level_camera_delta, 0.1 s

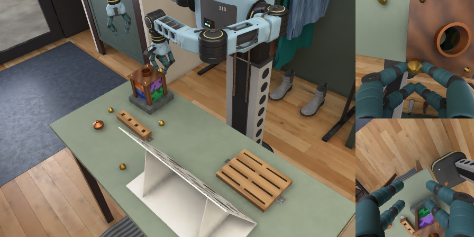R -333 645 1351, 0 100 0, 98 0 20, 34, tips 18 -25 132, 19 26 131, -19 25 131, -19 -25 131. L -131 730 1129, 1 100 1, -78 0 62, 18, tips 19 17 131, 19 -17 131, -19 -6 127, -19 6 127. Base. Camera 895, -6 67 74, 100 10 0

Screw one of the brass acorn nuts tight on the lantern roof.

R500500500500500500499i500500500m500500500r500500500 L506500490500581500486t500487495i500521491m500509496r500492496 B500500500
